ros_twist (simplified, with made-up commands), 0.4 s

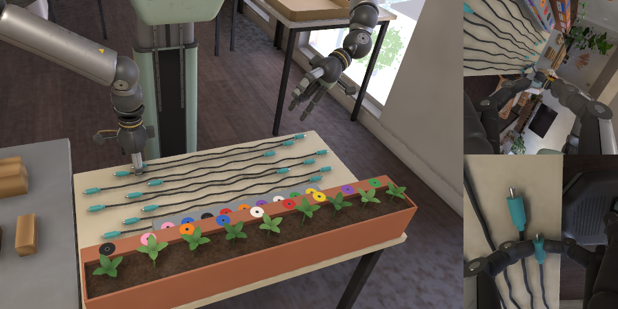R 368 -204 2, 1 0 -100, -100 1 -1, 7, tips 0 -15 128, 23 82 143, 0 10 130, -23 82 143. L 461 216 218, 25 -87 -43, 39 -32 87, 27, tips 0 23 145, 23 -102 129, 0 -21 146, -23 -102 129. Base. Camera 1162 -278 711, -70 32 -64, 36 93 7

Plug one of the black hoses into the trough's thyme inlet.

right_twist: {linear: {x: 0.002, y: -0.003, z: 0.024}, angular: {x: 0.02, y: 0.00, z: 0.02}}
right_gripper: {position: 0.000}
right_thumb: {thumb_x: 0.000, thumb_y: 0.028, thumb_z: -0.018}
right_index: {index_x: 0.000, index_y: -0.005, index_z: 0.002}
right_middle: {middle_x: 0.000, middle_y: -0.038, middle_z: -0.034}
right_ring: {ring_x: 0.000, ring_y: -0.005, ring_z: 0.002}
left_twist: {linear: {x: -0.013, y: -0.066, z: 0.000}, angular: {x: 0.00, y: 0.00, z: 0.00}}
left_gripper: {position: 0.027}
left_thumb: {thumb_x: 0.000, thumb_y: 0.000, thumb_z: 0.000}
left_index: {index_x: 0.000, index_y: 0.000, index_z: 0.000}
left_middle: {middle_x: 0.000, middle_y: 0.000, middle_z: 0.000}
left_ring: {ring_x: 0.000, ring_y: 0.000, ring_z: 0.000}
cmd_vel: {linear: {x: 0.000, y: 0.000}, angular: {z: 0.000}}
